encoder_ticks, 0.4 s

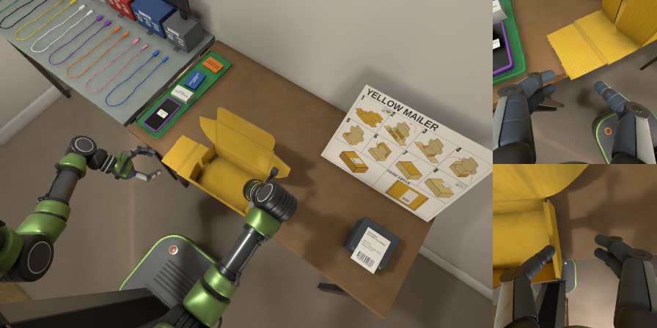R joints 0 -1 102 34 -91 84, 501 -173 911, 23 -10 -97, 7 -99 12, 59, tips 0 -39 145, 12 37 147, -12 37 147. L joints 38 -19 93 49 -96 -1, 390 244 834, 69 -26 -67, -47 -87 -14, 59, tips 0 38 146, 12 -37 147, -12 -38 147. Torso joints 747. Base. Camera 291 -267 1757, 29 24 -93, 59 -80 -2
2047,2032,3204,2435,1017,3006,59,0,-39,145,12,37,147,-12,37,147,2477,1835,3110,2603,951,2037,59,0,38,146,12,-37,147,-12,-38,147,747,0,0,2048

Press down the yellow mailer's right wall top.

2045,2032,3203,2434,1019,3007,59,0,-39,146,12,37,147,-12,37,147,2476,1836,2972,2620,1183,1624,60,0,38,146,12,-38,147,-12,-38,147,747,0,0,2048
